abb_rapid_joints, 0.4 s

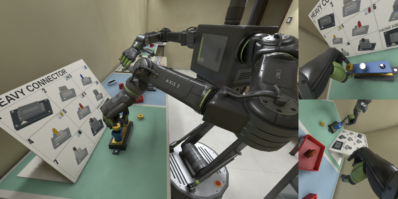R joints 78 82 -81 124 80 -32 -33, 471 -256 174, 58 -5 -81, 32 93 17, 33, tips 15 13 124, 15 80 126, 6 43 74, -10 40 66, -22 39 60. L joints 72 40 -75 103 44 -79 64, 555 149 105, 1 0 -100, -100 -3 -1, 12, tips 14 -29 124, 15 -66 125, 7 -45 63, -10 -43 56, -22 -42 51. Torso joints 387. Base. Camera 553 530 427, -26 -82 -51, -96 28 2
T_ROB_R: MoveAbsJ [77.9,81.7,-81.3,124.4,79.5,-31.5,-33.5], vmax, fine, tool0;
T_ROB_R: g_MoveTo 33.1;
T_ROB_R: Set_thumb [14.7,13.5,124.4];
T_ROB_R: Set_index [14.9,80.1,125.6];
T_ROB_R: Set_middle [6.5,43.1,74.0];
T_ROB_R: Set_ring [-10.0,40.4,65.8];
T_ROB_R: Set_little [-21.5,39.4,59.6];
T_ROB_L: MoveAbsJ [72.4,39.6,-75.1,102.6,44.4,-78.6,63.9], vmax, fine, tool0;
T_ROB_L: g_MoveTo 11.7;
T_ROB_L: Set_thumb [14.4,-28.8,123.7];
T_ROB_L: Set_index [14.9,-66.3,124.8];
T_ROB_L: Set_middle [6.7,-44.8,62.6];
T_ROB_L: Set_ring [-10.5,-43.1,55.7];
T_ROB_L: Set_little [-22.1,-41.8,50.5];
Set_torso [387.3];
Set_base [0.0,0.0,0.0];

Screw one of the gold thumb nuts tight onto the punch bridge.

T_ROB_R: MoveAbsJ [78.0,81.6,-81.3,124.2,79.7,-31.7,-33.6], vmax, fine, tool0;
T_ROB_R: g_MoveTo 33.4;
T_ROB_R: Set_thumb [14.8,13.3,124.4];
T_ROB_R: Set_index [14.9,80.3,125.6];
T_ROB_R: Set_middle [5.7,43.1,73.7];
T_ROB_R: Set_little [-21.6,39.5,59.1];
T_ROB_L: MoveAbsJ [74.6,45.9,-77.0,94.7,73.9,-55.2,7.9], vmax, fine, tool0;
T_ROB_L: g_MoveTo 0.0;
T_ROB_L: Set_thumb [15.7,-48.6,117.1];
T_ROB_L: Set_index [18.3,-46.6,118.1];
T_ROB_L: Set_middle [6.7,-44.8,62.5];
T_ROB_L: Set_ring [-10.7,-43.4,55.5];
T_ROB_L: Set_little [-21.7,-41.7,50.5];
